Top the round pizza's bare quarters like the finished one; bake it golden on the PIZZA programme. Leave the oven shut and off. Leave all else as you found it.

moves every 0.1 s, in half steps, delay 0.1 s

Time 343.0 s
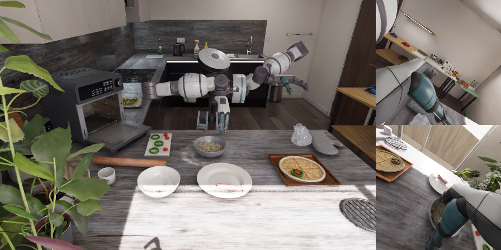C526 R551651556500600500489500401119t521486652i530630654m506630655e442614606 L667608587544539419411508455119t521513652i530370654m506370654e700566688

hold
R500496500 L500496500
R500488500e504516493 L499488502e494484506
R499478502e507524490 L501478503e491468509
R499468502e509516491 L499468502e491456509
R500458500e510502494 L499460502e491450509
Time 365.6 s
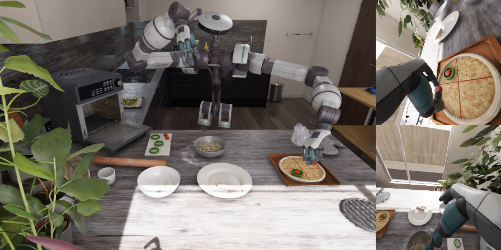C526 R506553536539592493470506405119t521486652i530630654m506630655e419570622 L655671484518594472584500554007t524463633i527426635m509445581e704595615

hold
hold
hold
L495518502
L490536501
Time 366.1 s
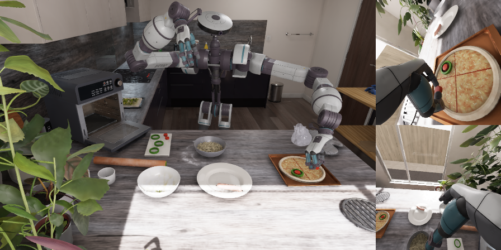C526 R506553536539592493470506405119t521486652i530630654m506630655e419570622 L657676484519594472584500555007t524463633i527426635m509445581e703596615

L490540501
L496530500e495502493
L499518502
L500504500
hold
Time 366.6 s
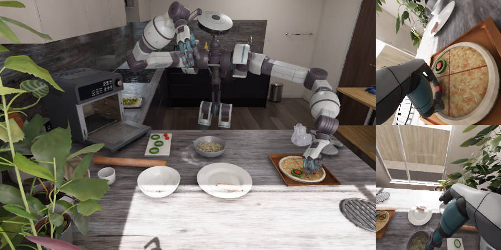C526 R506553536539592493470506405119t521486652i530630654m506630655e419570623 L656683484519594472584500555007t524462633i527426635m509445581e702598613

hold
hold
hold
L500500500t501498499i500502499
L500498500t500501500i500501500
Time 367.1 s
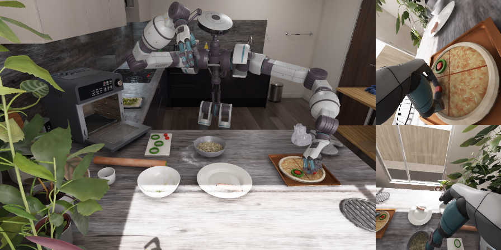C526 R506553536539592493470506405119t521486652i530630654m506630655e419570623 L656683484519594472584500555006t524462633i527426635m509445581e702598613

Li500499500
Lt500501500
L500498500t500501500i500498500
L500494500
L496472503t500506501i499494499m500500501
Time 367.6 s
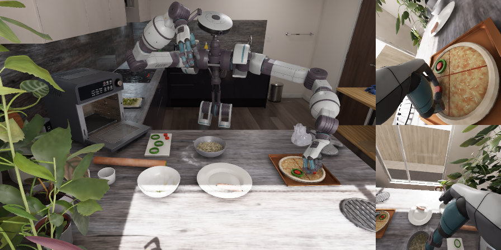C526 R506553536539592493470506405119t521486652i530630654m506630655e419570623 L656683484519594472584499555009t524464633i526424636m509445581e702597613

L488448505t500508501i499490499m500501506
L473424513500504500500t500507500i499491500m500500507
L456414522500508500500t500502499m500500508
L433426532500512500500t500499499m500500506
L411454543503516499500
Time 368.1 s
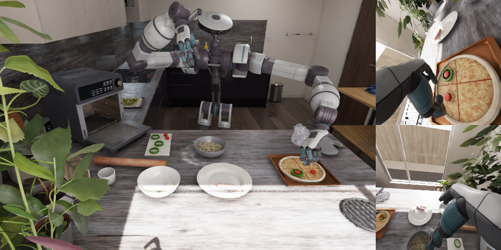C526 R506553536539592493470506405119t521486652i530630654m506630655e419570623 L649666487518594470586500551022t524472633i525413635m509446589e705592617

L395478548503520499500m500500502
L388494551502520501500m500500501
L385502554502520501500m500500501e491502486
L387500555502520501500e489504483
L387498555502522501500e486508479
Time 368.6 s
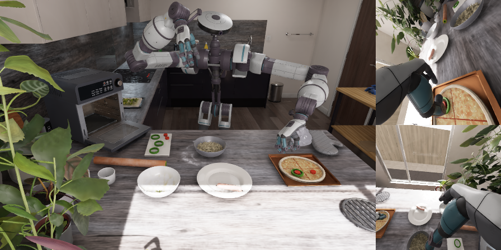C526 R506553536539592493470506405119t521486652i530630654m506630655e419570623 L620662501513594468593499536021t524471633i525413635m509446593e703593614

L387504555502522501500e482514474
L386502552502520501500e475516466
L386500552502520501500e473516465
L386500552502520501500
L387500553501520503500
